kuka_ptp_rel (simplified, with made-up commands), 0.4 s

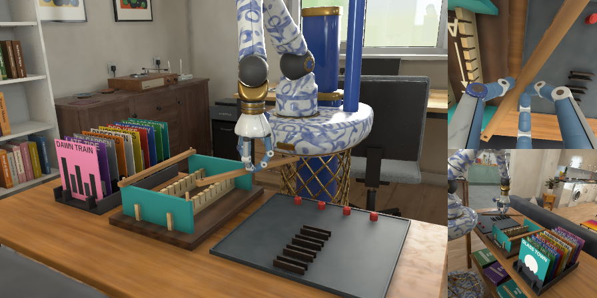R joints 19 33 31 120 -31 37 -32, 446 42 150, -2 -3 -100, 40 92 -4, 13, tips 0 -21 147, 6 9 143, -6 9 143. Torso joints 541. Base. Camera 1284 512 502, -79 -53 -30, -54 84 -4

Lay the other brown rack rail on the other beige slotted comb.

PTP_REL {A1 9.95, A2 1.75, A3 4.75, A4 -3.74, A5 -3.97, A6 4.42, A7 -19.92}
GRIP(0.0)
